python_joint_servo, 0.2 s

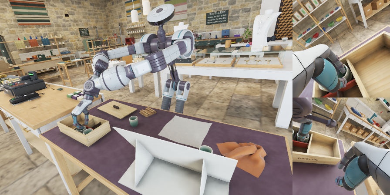R joints 101 50 -88 110 46 -82 83, 753 -210 1014, 0 -1 -100, 94 -34 0, 24, tips 21 36 153, 29 80 154, 6 80 154. L joints 105 12 -104 62 55 -58 74, 947 -34 924, 2 -1 -100, -99 -14 -2, 18, tips 21 -38 152, 31 -74 154, 7 -79 154. Torso joints 502. Base. Camera 1232 878 1421, -64 -66 -39, -68 73 -11
right.servo_j([1.770, 0.867, -1.540, 1.912, 0.806, -1.429, 1.453])
right.gripper.move(0.024)
right.move_thumb(0.021, 0.036, 0.153)
right.move_index(0.029, 0.080, 0.154)
right.move_middle(0.006, 0.080, 0.154)
left.servo_j([1.835, 0.206, -1.816, 1.075, 0.967, -1.011, 1.292])
left.gripper.move(0.018)
left.move_thumb(0.021, -0.038, 0.152)
left.move_index(0.031, -0.074, 0.154)
left.move_middle(0.007, -0.079, 0.154)
torso.move(0.502)
base.move(0.000, 0.000, 0.000)

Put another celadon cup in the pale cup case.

right.servo_j([1.772, 0.866, -1.540, 1.914, 0.805, -1.433, 1.454])
left.servo_j([1.883, 0.274, -1.815, 1.199, 0.973, -1.055, 1.322])
left.gripper.move(0.015)
left.move_thumb(0.021, -0.041, 0.152)
left.move_index(0.031, -0.076, 0.154)
left.move_middle(0.007, -0.077, 0.154)
